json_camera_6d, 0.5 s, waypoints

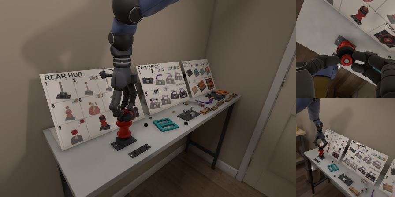R -94 52 580, -3 92 39, 27 -37 89, 29, tips 0 -26 159, 15 25 160, -15 25 160. Base. Camera 421, 7 -92 -38
{"arm": {"position": [-0.094, 0.052, 0.580], "rotation": [-0.962, -0.133, 0.237, 0.270, -0.367, 0.890], "gripper": 0.029, "thumb": [0.000, -0.026, 0.159], "index": [0.015, 0.025, 0.160], "middle": [-0.015, 0.025, 0.160]}, "base": [0.000, 0.000, 0.000]}

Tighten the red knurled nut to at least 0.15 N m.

{"arm": {"position": [-0.092, 0.052, 0.580], "rotation": [-0.949, 0.082, -0.305, -0.312, -0.396, 0.864], "gripper": 0.016, "thumb": [0.000, -0.023, 0.159], "index": [0.015, 0.018, 0.160], "middle": [-0.015, 0.018, 0.160]}, "base": [0.000, 0.000, 0.000]}
